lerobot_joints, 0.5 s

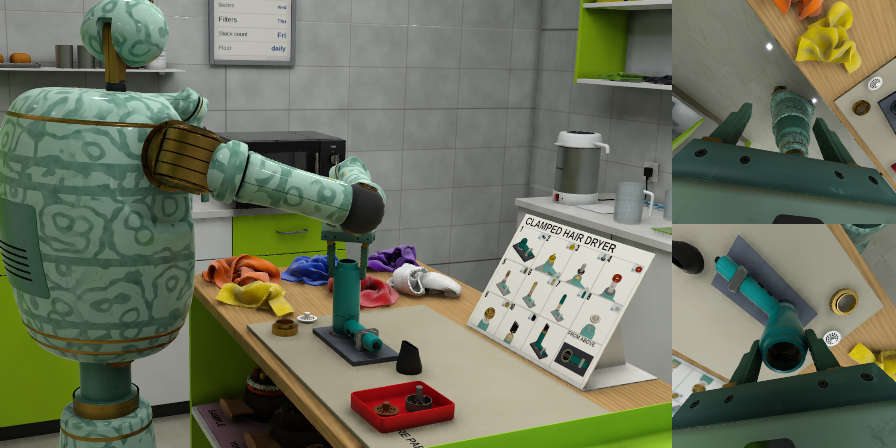R joints 73 29 -74 87 -147 116 161, 500 -152 163, 0 0 -100, -58 81 0, 58. L joints 106 63 -97 123 134 -111 111, 376 270 287, -1 0 -100, 26 -96 0, 86. Torso joints 423. Base. Camera -750 -1437 647, 67 71 -21, 73 -68 3
{"right_j1.pos": 72.9, "right_j2.pos": 29.5, "right_j3.pos": -74.3, "right_j4.pos": 87.4, "right_j5.pos": -146.6, "right_j6.pos": 115.8, "right_j7.pos": 160.7, "right_grip.pos": 53, "left_j1.pos": 106.3, "left_j2.pos": 62.6, "left_j3.pos": -96.6, "left_j4.pos": 123.0, "left_j5.pos": 133.7, "left_j6.pos": -110.8, "left_j7.pos": 111.4, "left_grip.pos": 78, "t1.pos": 423.4, "forward.pos": 0.0, "left.pos": 0.0, "turn_left.pos": 0.0}

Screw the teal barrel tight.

{"right_j1.pos": 78.1, "right_j2.pos": 30.2, "right_j3.pos": -82.2, "right_j4.pos": 87.1, "right_j5.pos": -138.0, "right_j6.pos": 109.1, "right_j7.pos": 120.2, "right_grip.pos": 65, "left_j1.pos": 106.3, "left_j2.pos": 62.6, "left_j3.pos": -96.6, "left_j4.pos": 123.1, "left_j5.pos": 133.7, "left_j6.pos": -110.8, "left_j7.pos": 111.4, "left_grip.pos": 78, "t1.pos": 423.4, "forward.pos": 0.0, "left.pos": 0.0, "turn_left.pos": 0.0}
